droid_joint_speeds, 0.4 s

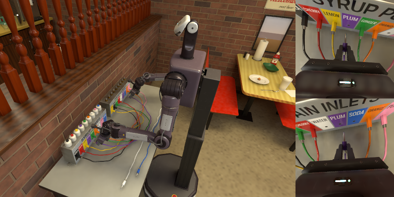R joints 6 33 -18 89 -37 -54 64, 528 -275 848, 42 -3 -91, -7 -100 1, 13. L joints -4 15 4 92 -26 -60 33, 513 309 847, 42 5 -90, 11 -99 0, 13. Torso joints 861. Base. Camera -48 1010 1878, 24 -76 -60, -94 -34 5

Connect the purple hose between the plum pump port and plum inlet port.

[0.06, 0.01, -0.02, -0.11, -0.07, 0.15, -0.14, 1.00, 0.05, 0.00, 0.04, -0.09, -0.15, 0.08, -0.09, 1.00, 0.000, 0.000, 0.000, 0.000]
